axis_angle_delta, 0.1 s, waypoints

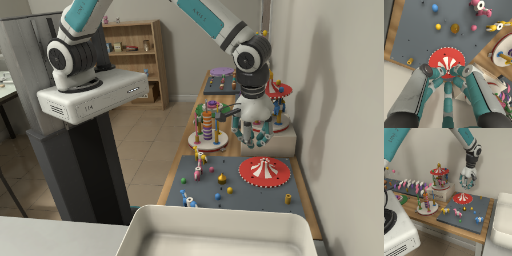R 624 159 142, -3 16 -99, -14 98 16, 23, tips 0 -19 147, 18 -6 147, 11 16 146, -11 16 146, -18 -6 147. Base. Camera 908 -453 533, -56 68 -46, 79 61 -7

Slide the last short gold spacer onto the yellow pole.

position: 9.6 -2.9 -6.0; rotation: -0.98 -0.22 0.00 7.1; gripper: 2.2; thumb: 0.0 0.1 0.0; index: 0.0 0.0 0.0; middle: 0.0 0.0 0.1; ring: 0.0 0.0 0.0; little: 0.0 0.0 0.0
base: 0.0 0.0 0.0
